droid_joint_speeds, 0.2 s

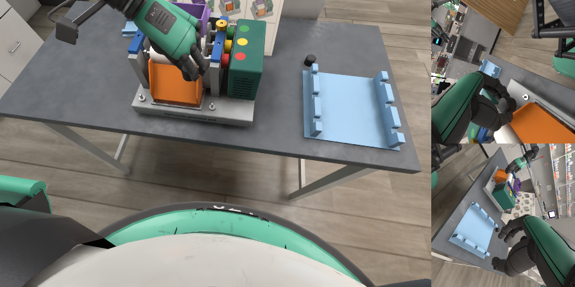R joints 147 114 -104 105 117 -98 -84, 332 -482 1124, 45 -4 -89, 16 99 4, 38, tips 15 21 124, 24 73 125, 6 73 125, -10 40 66, -21 39 60. L joints 98 66 -93 118 120 -59 -78, 407 120 995, 28 -13 -95, 42 91 0, 23, tips 15 -26 124, 24 -65 126, 6 -64 125, -10 -42 56, -22 -41 51. Torso joints 269. Base. Head 9 60. Camera 106 10 1300, 41 8 -91, 15 -99 -1

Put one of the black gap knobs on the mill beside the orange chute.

[0.01, -0.02, 0.02, -0.01, 0.01, -0.01, 0.02, 0.61, 0.000, 0.000, 0.000, 0.000, 0.000, 0.000, 0.000, 0.000, 0.000, 0.000, 0.000, 0.000, 0.000, 0.000, 0.000, 0.02, 0.52, 0.03, -0.25, 0.40, -0.56, -0.85, 0.91, 0.000, 0.000, 0.000, 0.000, 0.000, 0.000, 0.000, 0.000, 0.000, 0.000, 0.000, 0.000, 0.000, 0.000, 0.000, -0.008, 0.000, 0.000, 0.00, 0.00, 0.00]
